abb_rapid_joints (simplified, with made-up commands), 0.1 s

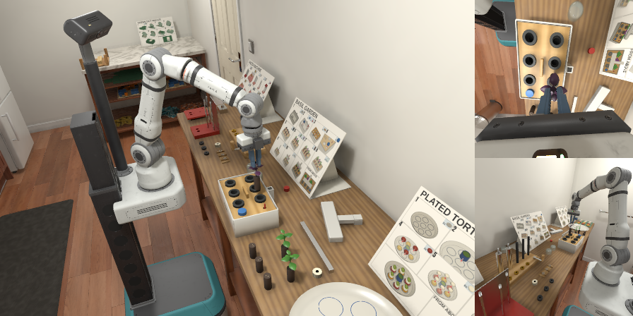R joints 43 16 100 -1 64 40, 423 -339 227, 0 -1 -100, 99 12 0, 11. Torso joints 511. Base. Camera 87 -1404 920, 21 83 -51, 95 -30 -10
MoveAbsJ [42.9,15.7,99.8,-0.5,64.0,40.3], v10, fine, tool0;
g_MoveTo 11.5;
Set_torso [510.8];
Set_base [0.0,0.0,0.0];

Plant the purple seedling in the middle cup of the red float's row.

MoveAbsJ [40.2,13.1,103.7,0.0,62.8,43.3], v300, fine, tool0;
g_MoveTo 7.6;
